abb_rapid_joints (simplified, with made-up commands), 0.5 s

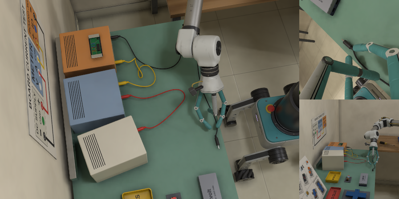R joints 94 38 -101 108 -75 40 -32, 463 125 52, -2 67 -74, 2 -74 -68, 43, tips 0 53 155, 13 8 200, -14 7 200. Torso joints 254. Camera 719 504 1351, -4 -37 -93, -99 15 -2
MoveAbsJ [94.1,37.5,-100.9,107.9,-74.9,40.2,-32.4], v10, fine, tool0;
g_MoveTo 43.2;
Set_thumb [0.0,53.0,154.7];
Set_index [13.4,7.8,199.5];
Set_middle [-13.6,7.2,199.8];
Set_torso [254.4];

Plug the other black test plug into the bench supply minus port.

MoveAbsJ [93.0,32.1,-103.5,105.3,-77.7,36.6,-29.8], v100, fine, tool0;
Set_thumb [0.0,52.9,154.9];
Set_index [14.0,7.8,199.0];
Set_middle [-13.9,7.6,199.3];
